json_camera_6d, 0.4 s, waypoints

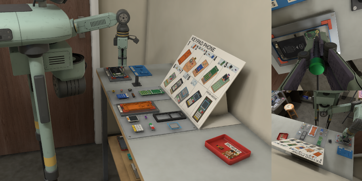R -72 -148 1468, -3 91 42, 2 42 -91, 6. Base. Camera 1420, 3 -91 -42
{"arm": {"position": [-0.072, -0.148, 1.468], "rotation": [0.999, 0.022, 0.028, 0.016, 0.424, -0.905], "gripper": 0.006}, "base": [0.000, 0.000, 0.000]}

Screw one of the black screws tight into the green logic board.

{"arm": {"position": [-0.070, -0.149, 1.474], "rotation": [0.571, 0.369, -0.733, -0.820, 0.216, -0.530], "gripper": 0.000}, "base": [0.000, 0.000, 0.000]}
